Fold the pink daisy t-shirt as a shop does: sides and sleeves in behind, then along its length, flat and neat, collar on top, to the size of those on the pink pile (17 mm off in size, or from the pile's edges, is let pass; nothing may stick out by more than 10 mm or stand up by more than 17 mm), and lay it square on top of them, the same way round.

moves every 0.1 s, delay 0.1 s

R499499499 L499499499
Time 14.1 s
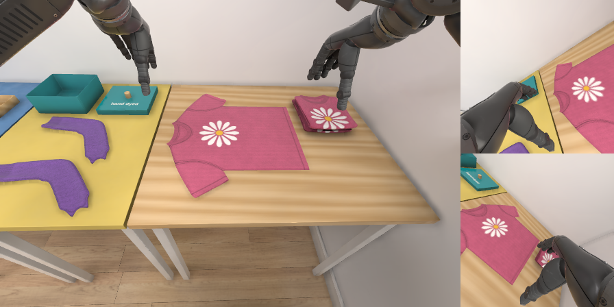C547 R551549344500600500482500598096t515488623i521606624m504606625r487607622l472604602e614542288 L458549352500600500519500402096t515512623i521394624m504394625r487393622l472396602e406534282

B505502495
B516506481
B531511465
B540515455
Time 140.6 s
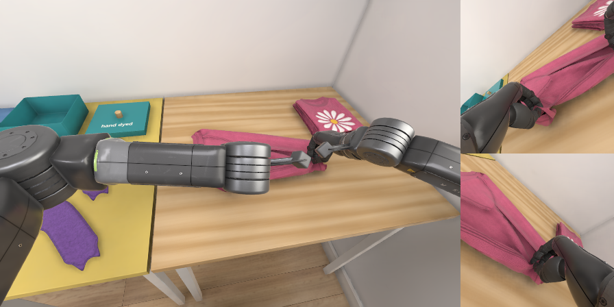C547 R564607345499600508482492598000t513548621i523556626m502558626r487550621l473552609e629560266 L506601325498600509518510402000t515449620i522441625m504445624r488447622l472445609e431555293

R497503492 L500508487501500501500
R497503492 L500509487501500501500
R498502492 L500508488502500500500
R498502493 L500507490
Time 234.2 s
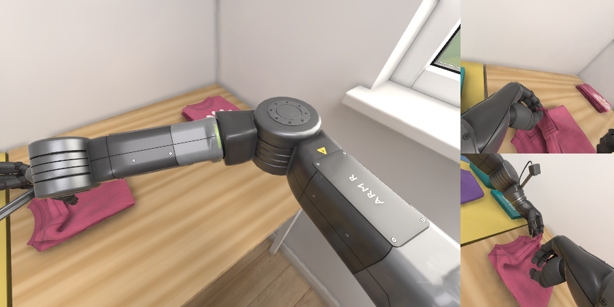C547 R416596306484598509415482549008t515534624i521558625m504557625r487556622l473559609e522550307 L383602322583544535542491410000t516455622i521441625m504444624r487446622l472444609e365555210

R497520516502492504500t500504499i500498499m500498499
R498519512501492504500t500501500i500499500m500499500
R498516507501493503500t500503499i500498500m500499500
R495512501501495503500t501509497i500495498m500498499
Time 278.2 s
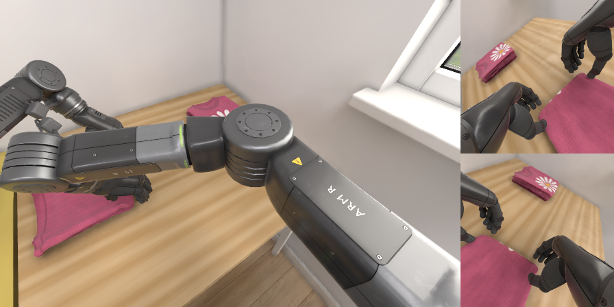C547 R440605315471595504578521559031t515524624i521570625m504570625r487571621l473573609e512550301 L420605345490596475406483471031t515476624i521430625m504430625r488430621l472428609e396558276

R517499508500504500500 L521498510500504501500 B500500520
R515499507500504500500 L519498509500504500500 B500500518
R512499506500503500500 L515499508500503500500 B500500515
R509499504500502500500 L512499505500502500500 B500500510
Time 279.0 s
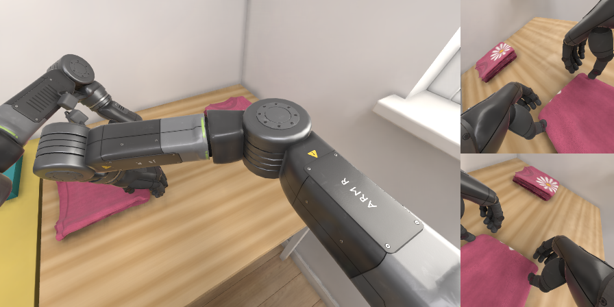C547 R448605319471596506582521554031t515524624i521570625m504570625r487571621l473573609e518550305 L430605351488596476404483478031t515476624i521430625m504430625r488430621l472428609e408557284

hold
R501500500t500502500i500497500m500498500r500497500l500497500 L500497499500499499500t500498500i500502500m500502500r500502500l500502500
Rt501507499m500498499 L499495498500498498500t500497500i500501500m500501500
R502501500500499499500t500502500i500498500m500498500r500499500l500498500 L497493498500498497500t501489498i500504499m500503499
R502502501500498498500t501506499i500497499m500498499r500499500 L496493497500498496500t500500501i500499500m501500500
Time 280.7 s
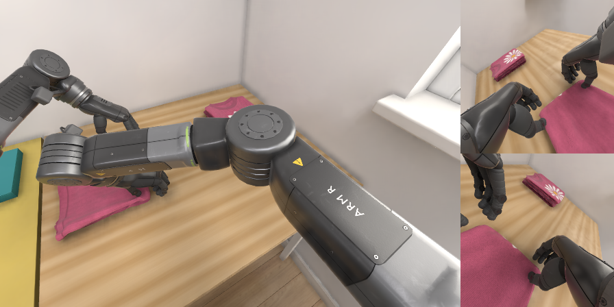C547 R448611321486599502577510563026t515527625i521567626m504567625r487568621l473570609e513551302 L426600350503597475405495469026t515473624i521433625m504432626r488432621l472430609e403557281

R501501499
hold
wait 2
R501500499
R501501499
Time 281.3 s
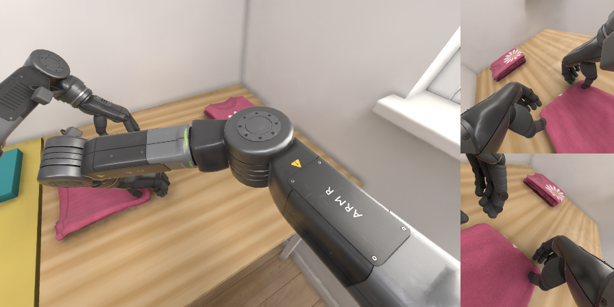C547 R448612321488599501576509564026t515526625i521567626m504567625r487568621l473570609e513551302 L426600350503597475405495469026t515473624i521433625m504432626r488432621l472430609e403557281

Rt499500499
hold
R501500500
R501501500
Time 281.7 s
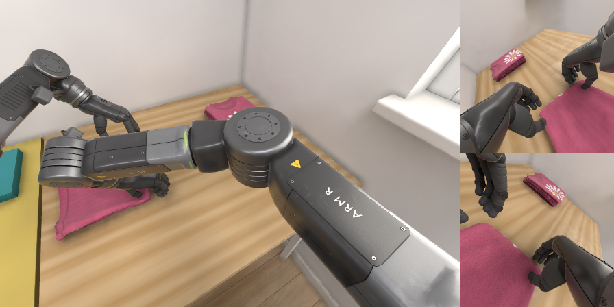C547 R448613321487599501576509564026t515526624i521567626m504567625r487568621l473570609e513552302 L426600350503597475405495469026t515473624i521433625m504432626r488432621l472430609e403557281

hold
hold
R501500499t500501501
R501501499
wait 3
R501501499499500500500
R502502500498500502500
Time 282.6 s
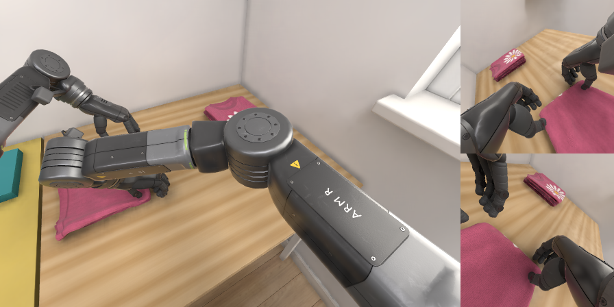C547 R448613322487599501576509564026t515526625i521567626m504567625r487568621l473570609e512552302 L426600350503597475405495469026t515473624i521433625m504432626r488432621l472430609e403557282

R502502500498500503500t500502500i500498500m500499501r500499500l500498500
R501501499498500503500
Ri500498499m499500500r500496500l500496500
R500501498499500501500t501507499i500495499m500499499r500493500l500493500
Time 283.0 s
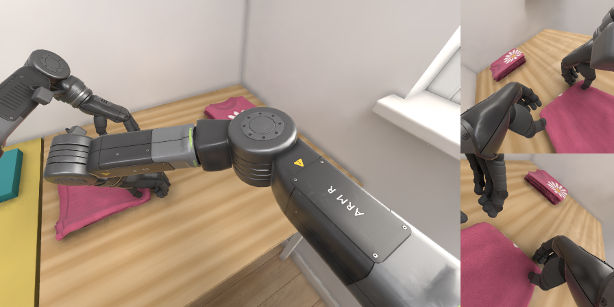C547 R448613322484599499576513564024t515527625i521566626m504566626r487567621l472569609e514552303 L426600350503597475405495469026t515473624i521433625m504432626r488432621l472430609e403557282

R500501498499500501500t500503500i500497500m500497500r500499500l500498500
R500501498499500501500t501506498i500497499m500498499r500496500l500496500
R500501499499500501500t501515496i500493498m500495499r500496500l500497500
R500501498499500501500t502524491i499488496m500493497l500496500
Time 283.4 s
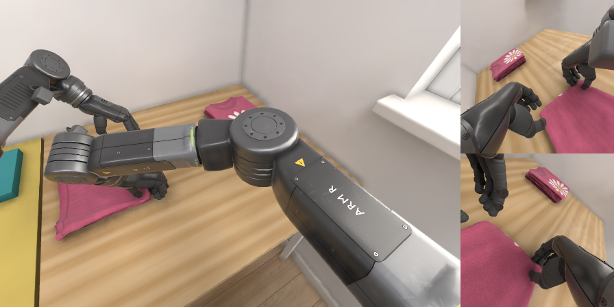C547 R448613321483598497576515563018t515530624i521562625m504564625r487563621l472564609e515553303 L426600350503597475405495469026t515473624i521433625m504432626r488432621l472430609e403557282

R501501499499500501500t502522492
Ri499491497m500495499r500498500l500498500
Rt501513495i500492497m500497499
Rt501511496i500492498r500498500
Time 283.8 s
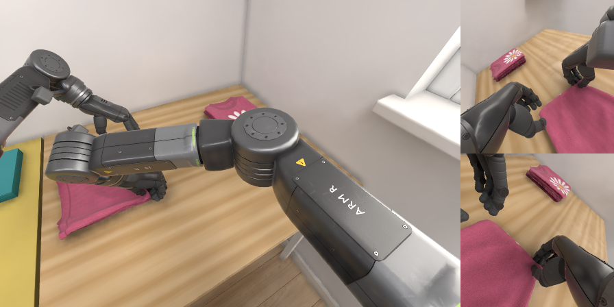C547 R447614321481598496575517563003t516541621i520558624m504560624r487558621l472560609e515553303 L426600350503597475405495469026t515473624i521433625m504432626r488432621l472430609e403557282

Rt501507498i500494499m500498500l500498500
Rt500504499i500495499
Rt500501500i500497499m500499500r500499500
Rt500500501m500499500r500498500l500499500
Rt500498501i500499500
Rt500499501i500498500
Rt500505498i500495498m500497499
Rt501512496i500491497m500495499l500499500
Rt502518492i499488495m501494497
Rt502519492
Ri499487496m500494498r500499500
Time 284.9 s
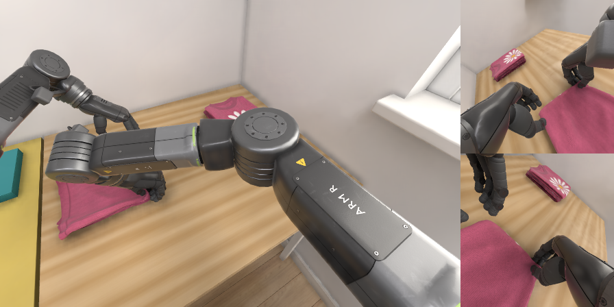C547 R447614321481598496575517563002t516541622i520558625m504558625r487554621l472556609e515553303 L426600350503597475405495469026t515473624i521433625m504432626r488432621l472430609e403557282

Rm500494498
R501500499i500487495l501499500
Rt502520491i500486494m501493497r500499500l501498500
hold
Ri499486495
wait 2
Rr500499500
R501500499499500503500 L501499499501499501500
R502500499497501506500 L502499499
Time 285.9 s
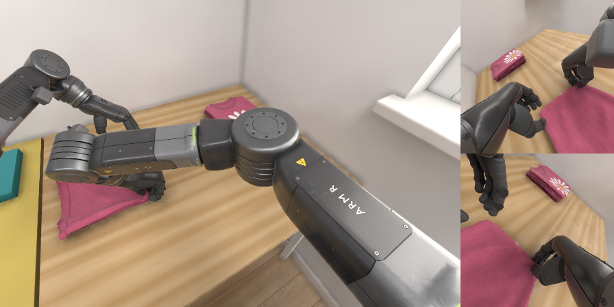C547 R447613321481598496575517563002t516541623i520557625m505558625r487552621l473554609e515553303 L426600350503597475405495469026t515473624i521433625m504432626r488432621l472430609e403557282

R503499499496502509500 L502499499502499501500
R503499499495503511500 L503500499502499501500
R503498500495504512500 L503500498502498502500
R503498500495504512500 L504501498502498502500
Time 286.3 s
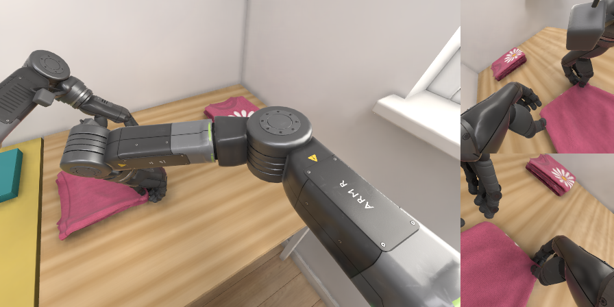C547 R448613321469595492574529560001t516541623i520557625m505558625r487552621l473554609e520554306 L427600350501597478406494467026t515473624i521433625m504432626r488432621l472430609e401557280

R504497500495504512500 L504501498503498502500
R504498500495503512500 L505502499503498502500
R503498500496503510500 L505503499503498502500
R503498500497503508500m500493498 L506505499503498502500
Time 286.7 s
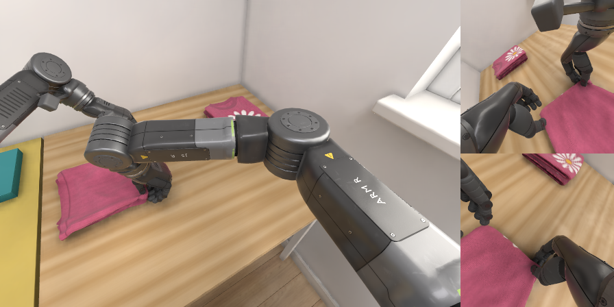C547 R448612321454588487571545554001t516541623i520557625m505557625r487552621l473554609e529556309 L428601350499598481407492465026t515473624i521433625m504432626r488432621l472430609e398558278

R502498500498502505500 L506506499504498502500
Rt502521491 L506506500504497502500
Ri500486495m500493497l500499500 L507506500503498502500
Rr500499500 L507507499503498502500
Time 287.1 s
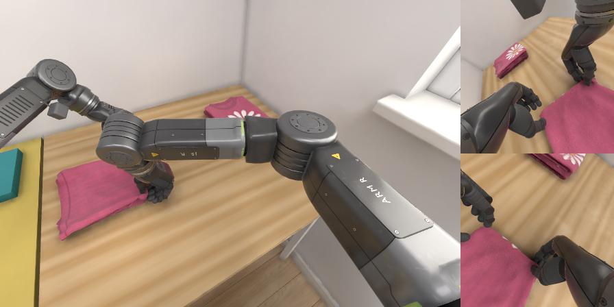C547 R448612321449585486570550551001t516541623i520557625m504557625r487552621l473554609e533558310 L430604351497599485408492461026t515473624i521433625m504432626r488432621l472430609e396560276

L506507499
Rt502522490 L505505499502498501500
Ri499486494
hold
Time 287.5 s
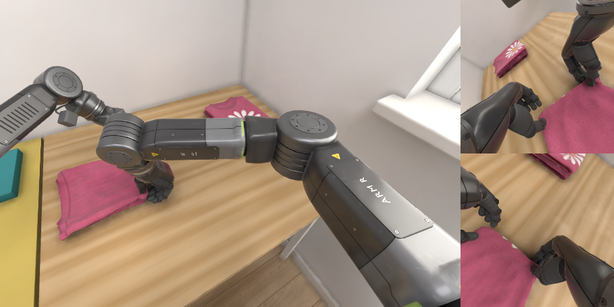C547 R448612321449585486570550551001t516541623i521556626m504557625r487551621l473553609e533558310 L432607351496599488409491459026t515473624i521433625m504432626r488432621l472430609e395562275

L501499500
hold
hold
L501501499
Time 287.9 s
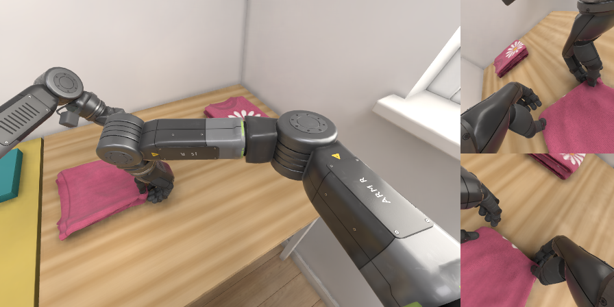C547 R448612321449585486570550551001t516541623i520556625m504557625r487551621l473553609e533558310 L432607351496599488409491459026t515473624i521433625m504432626r488432621l472430609e394562274

L501503499
L501506499
L502507499
L502508499501501500500
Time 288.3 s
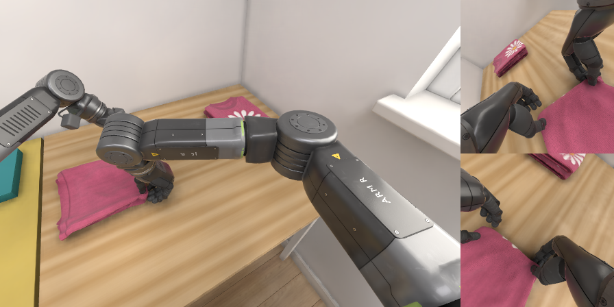C547 R448612321449585486570550551001t516541623i520556625m504557625r487551621l473553609e533558310 L432609351496599488409491459026t515473624i521433625m504432626r488432621l472430609e395563274

L502508500
L501506500
L501505500
hold
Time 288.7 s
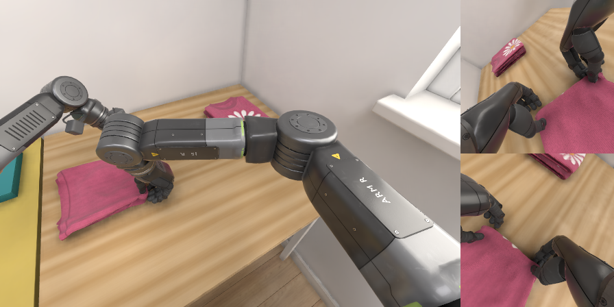C547 R448612321449585486570550551001t516541623i520556625m504557625r487551621l473553609e533558310 L432612351496599489409492460026t515474624i521433625m504432626r488432621l472430609e395564274

hold
hold
hold
Lt500500501
hold
L501500499
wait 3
L501500499
Lt499500499
L501501499
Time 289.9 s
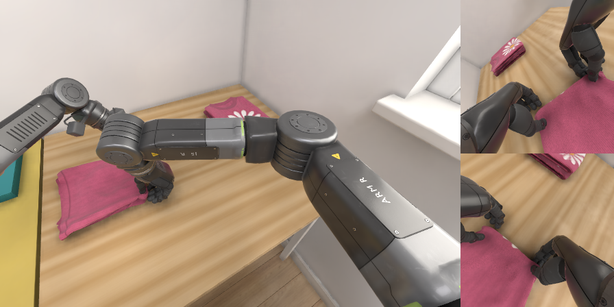C547 R448612321449585486570550551001t516541623i520556625m504557625r487551621l473553609e533558311 L432613351496599489409492460026t515474625i521433625m504432626r488432621l472430609e395565274

L501501499
L501501499t500499500
hold
L501501499
hold
hold
L501501499
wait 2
L501501499499500502500
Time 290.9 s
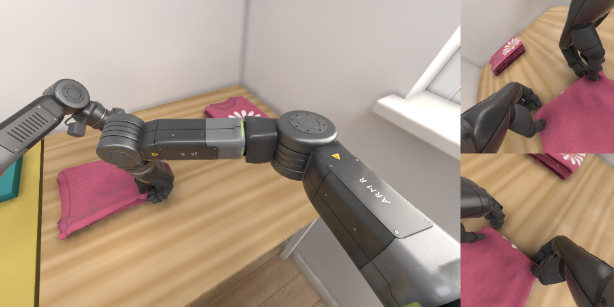C547 R448612321449585486570550551001t516541623i520556625m504557625r487551621l473553609e533558311 L432613351495599489409491460026t515474624i521433625m504432626r488432621l472430609e395565275

L502502499498500504500
L502502499498500505500t500498500i500501500m500501500r500505500l500505500
L501501499498500504500t501492498i500504499m500503499r500507500l500507500
L500501499499500503500t500499500i500501500m500501500r500503500l500503500
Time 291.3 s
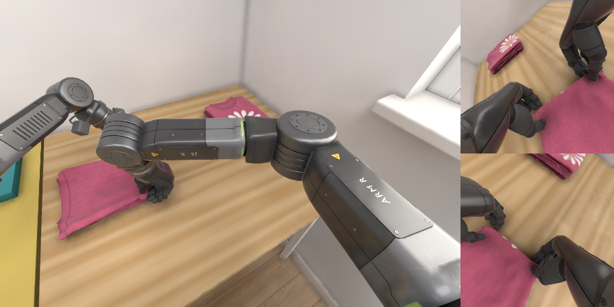C547 R448612321449585486570550551001t516541623i520556625m504557625r487551621l473553609e532558311 L432613351491599487410486460025t515473624i521433625m504433625r488434621l472432609e396564276

L500501499499500502500t501492498i500504499m500502499r500503500l500503500
L500500498t501484496i500508498m500504499
L500501498499500502500t502476492i500512496m500506498
L500501499m500506498r500502500l500502500
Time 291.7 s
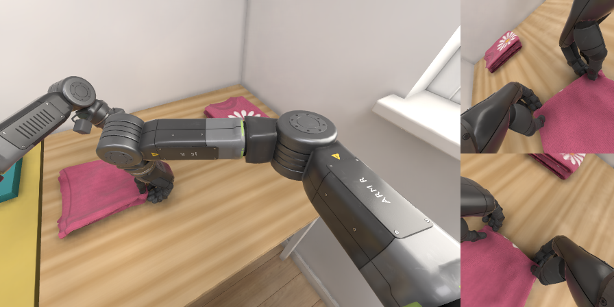C547 R448612321449585486570550551001t516541623i520556625m504557625r487551621l473553609e533558311 L431614351488598485410483460010t516464622i521440624m504437624r488438621l472437609e397564276

L500500499500500502500t502486495i499508498m500505499r500503500l500502500
L499500499i499508498m500504499l500502500
L499501499500500501500t502488495i499509497m500504499r500502500l500502500
L500501499t501489496i500510497m500505499r500503500l500503500
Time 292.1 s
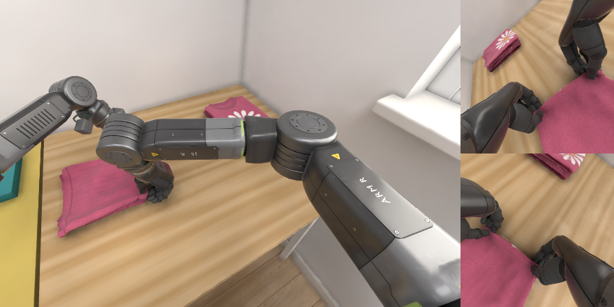C547 R448612321449585486570550551001t516541623i520556625m504557625r487551621l473553609e532558311 L431614351486598485410481460001t516457621i521441624m504440624r488441621l472439609e397563276

Lt501492497i500508498m500504499
Lt501495499i500506499
Lt500498500i500505499m500502500r500501500l500502500
Lt500501500i500503499r500501500
Lt500502501i500503500m500501500r500502500
Lt500503501i500502500
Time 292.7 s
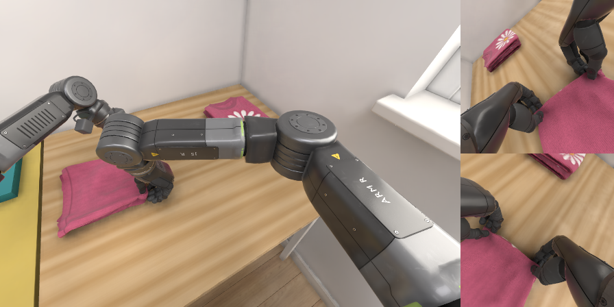C547 R448612321449585486570550551001t516541623i520556625m504557625r487551621l473553609e532558311 L431614351486598485410481460002t516459622i521441625m504441625r488445621l472443609e397563277

Lt499504502i500501500
Lt500499500i499503499m500501500l500501500
Lt500494498i499505498m500503499
Lt501487495i499509497m500505499
Lt502483493i500512496m501506498
L500500499t502482493
Lt502482492i499513495m501506497r500501500l501501500
L500501499t502482492r500502500l501502500
Lt502481492m500507498
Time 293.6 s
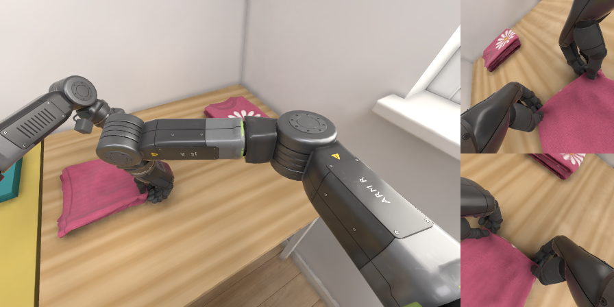C547 R448612321449585486570550551001t516541623i520556625m504557625r487551621l473553609e532558311 L431614351486598485410481460000t516458622i521442625m505443625r488446621l472444609e397563277

Lm500506498l500501500
Li499514495
Lm500507497r500501500l500501500
hold
Lt502481491i500515494
hold
R501496499 L500498499
R501494499 L500495499500501499500
R501491499501501499500 L501492499
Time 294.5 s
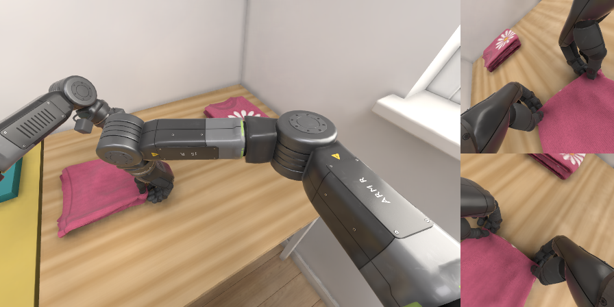C547 R448612321449585486570550551001t516541623i520556625m504557625r487551621l473553609e532558311 L431613351486598485410481460000t516457622i521442625m504444625r488449621l473447609e397563277

R501490499501501498500 L501490499501502498500
R501488499501501498500 L501487499501502498500
R502488499501501498500 L501486499501502498500
R502487500501501498500 L502485500501501498500
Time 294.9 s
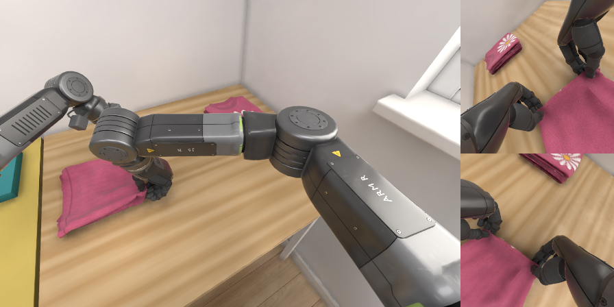C547 R448609321451586488572548551001t516541623i520556625m504557625r487551621l473553609e532556310 L431610351488598485409483462000t516457622i521442625m504445625r488449621l473447609e397562276

R502487500501501498500e496487499 L502485500501502498500
R502486500501501498500e496484499 L502484500501502498500
R502487499501501498500e496483499 L502486499501502498500
R502488499501501498500 L502487499501501498500
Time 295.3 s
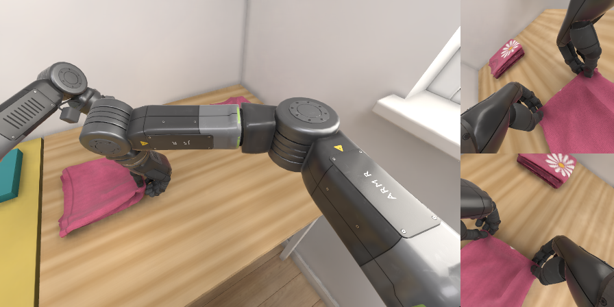C547 R449604321453588490573545550001t516541623i520556626m504557625r487551621l473553609e530551310 L431605351490599487408486464000t516457622i521442625m504445625r488449621l473447609e397561277

R502489499501501499500 L501488500500501498500
R502491500501501499500 L501489500500501498500
R502492500500501499500 L502491499500501499500
R501495499500501499500 L501494499
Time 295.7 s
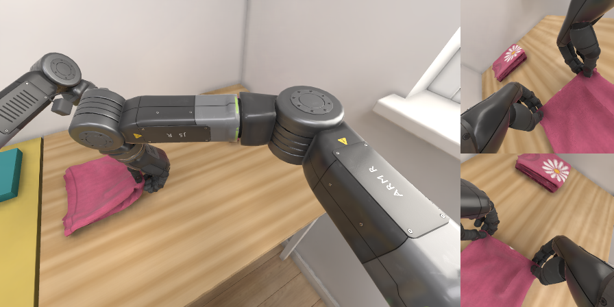C547 R449600321455589491575543550001t516541623i520556626m504557625r487551621l473553609e530547310 L431601351493599488407489465000t516457622i521442625m504445625r488449621l473447609e397559277

hold
hold
hold
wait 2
R502493500500500499500 L502493499501501499500
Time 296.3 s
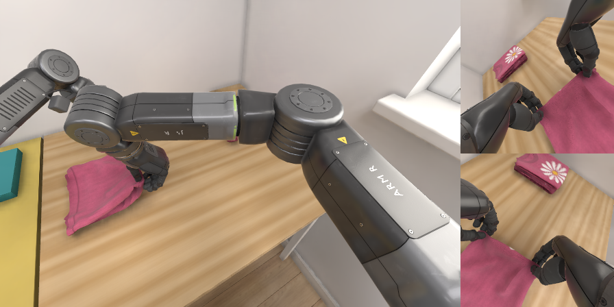C547 R449599321456589492576542549001t516541623i520556626m504557625r487551621l473553609e529546309 L431599351493599488407489466000t516457622i521442625m504445625r488449621l473447609e397559277

R503487500501500499500 L503487500501502498500
R503482500501500498500 L503482500501502498500
R504481500502500498500e496482497 L503481500501502498500
R504480501502501497500e495476495 L503479501501502497500
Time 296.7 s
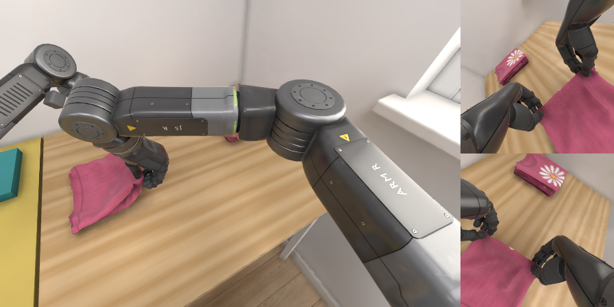C547 R450596322457590493577541550001t516541623i520556626m504557625r487551621l473553609e529544309 L432596351495599489406491467000t516457622i521442625m504445625r488449621l473447609e397557277

R504479501502501497500 L503478501501502497500
R504478501501500497500 L504478501501502497500
R504477502501500497500 L504477501501502497500
R504476503502500496500 L504475501502502496500
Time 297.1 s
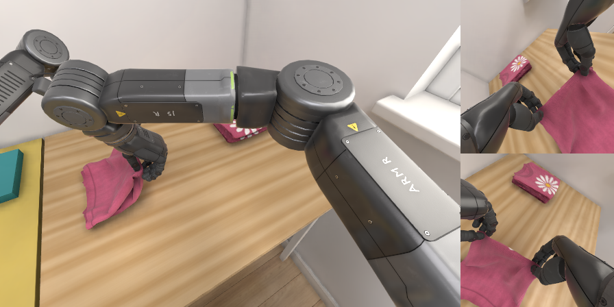C547 R451589323461592495578537550001t516541623i520557626m504557625r487551621l473553609e528536308 L433589352498600490405495470000t516457622i521442625m504445625r488449621l473447609e399555279

R504476502502500496500e494480493 L503475501502501496500
R504475501503500495500e495476491 L503476501501501496500
R505475502503500495500e494476491 L503475502501501496500e507487505
R505475503503500495500 L504475502501501496500
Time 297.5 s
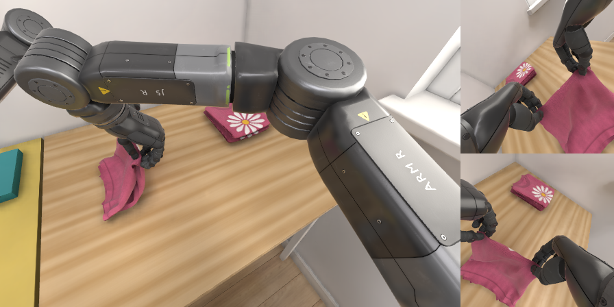C547 R452581324465594497580532551001t516541623i520557626m504557625r487551621l473553609e526529305 L434581353503600492404501471000t516457622i521442625m504445625r488449621l473447609e400551280

R506474504503500495500 L503473502502501495500
R506473503503499494500 L503474501502500495500
R506472504503498494500i500485494 L502473502502499494500
R506472506504497494500 L502472503502497494500
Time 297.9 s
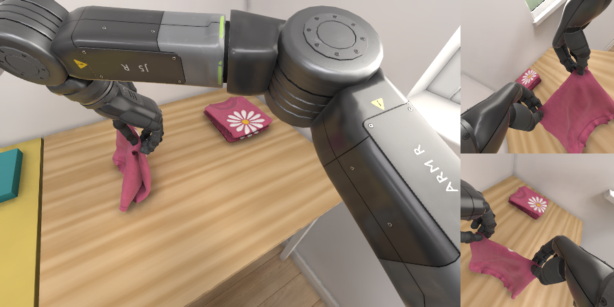C547 R454571325472596500582524552001t516541623i520557626m504557625r487551621l473553609e524522302 L435571354509599494404507473000t516457622i521442625m504445625r488449621l473447609e402546281

R506472507504496493500 L501472503502496494500
R507472508505495493500 L500472502502495494500
R506473508505494493500 L500474502502495493500
R507476509505493493500 L499476503503494493500
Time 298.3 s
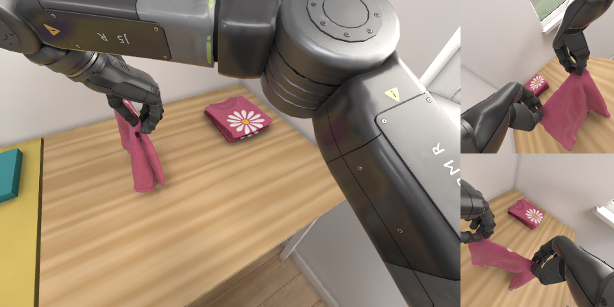C547 R456560328481598504581513557001t516541623i521557626m504557625r487551621l473553609e522516298 L435560356518598497407517469000t516457622i521442625m504446624r488449621l473447609e403543281

R507480509505493493500 L499480503503493494500
R508485510506492493500 L499485503503493494500
R507489511506492493500m500492497 L500489502502492494500
R508492512506491494500 L500492502502492494500e488504492
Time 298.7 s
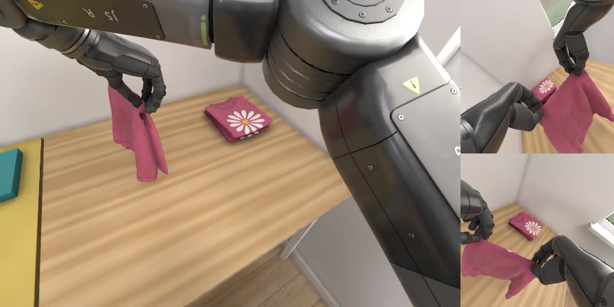C547 R459552333490599510576501565000t516541623i521557626m504557625r487551621l473553609e521512296 L435552358527596503411526461000t516456622i521442625m504446624r488449621l473447609e401542280

R508494512505491495500l500499500 L500494502503491495500
R508494512505491495500m501492496r500499500 L499494502503491495500
R508494512505490495500e508501505 L500494502504490495500
R507495513506490495500 L499495502504490495500
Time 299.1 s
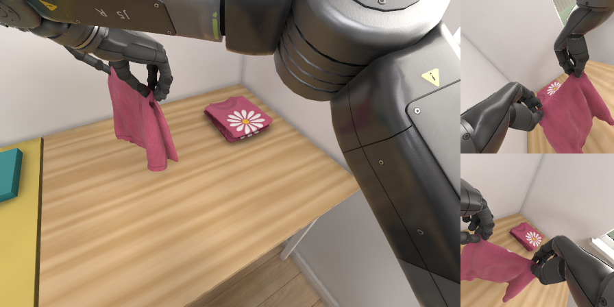C547 R462549338496599516567491574000t517541623i521557626m503557626r487551621l473552609e524509295 L435549359533594510419534452000t516456622i521442625m504446624r488449621l473447609e396544276

R508496514506489495500 L499496502504489496500
R507496515506489496500 L500496502503489496500
R508495515506488496500 L500496501503488496500
R507496516506488497500e515502507 L500496501504488496500
